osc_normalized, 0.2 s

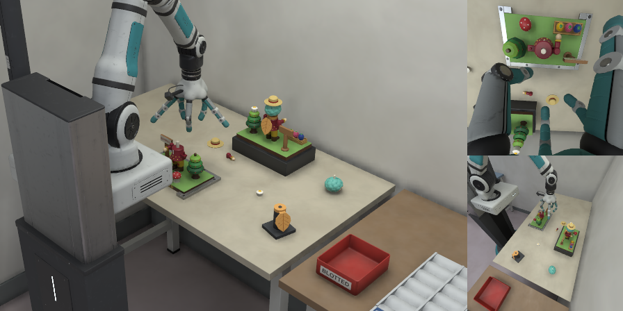R 482 153 162, -3 0 -100, 78 62 -2, 74, tips 0 -45 147, 112 -37 130, 26 36 147, -26 36 147, -113 -36 129. Base. Camera -848 -1222 1176, 64 57 -51, 67 -74 2

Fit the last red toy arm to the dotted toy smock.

[0.167, -0.050, -0.111, -0.010, -0.020, -0.387, 0.04, 0.000, 0.000, 0.000, 0.000, 0.000, 0.000, 0.000, 0.000, 0.000, 0.000, 0.000, 0.000, 0.000, 0.000, 0.000, 0.000, 0.000, 0.000]
